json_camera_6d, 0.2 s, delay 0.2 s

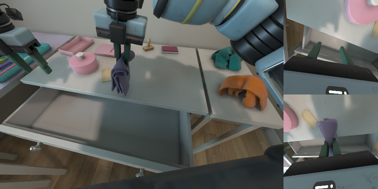R -60 -104 323, -14 59 80, 98 20 2, 13. L -357 -86 354, -1 62 78, 100 5 -3, 60. Base. Head -8 52. Camera 1146, 0 -61 -79
{"right": {"position": [-0.060, -0.104, 0.323], "rotation": [0.148, -0.781, 0.606, 0.980, 0.200, 0.019], "gripper": 0.013}, "left": {"position": [-0.357, -0.086, 0.354], "rotation": [0.061, -0.781, 0.621, 0.998, 0.054, -0.031], "gripper": 0.060}, "base": [0.000, 0.000, 0.000], "head": [-0.139, 0.910]}

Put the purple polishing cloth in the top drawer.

{"right": {"position": [-0.091, -0.065, 0.293], "rotation": [0.176, -0.772, 0.610, 0.978, 0.208, -0.019], "gripper": 0.007}, "left": {"position": [-0.357, -0.086, 0.354], "rotation": [0.061, -0.781, 0.621, 0.998, 0.054, -0.031], "gripper": 0.060}, "base": [0.000, 0.000, 0.000], "head": [-0.140, 0.910]}
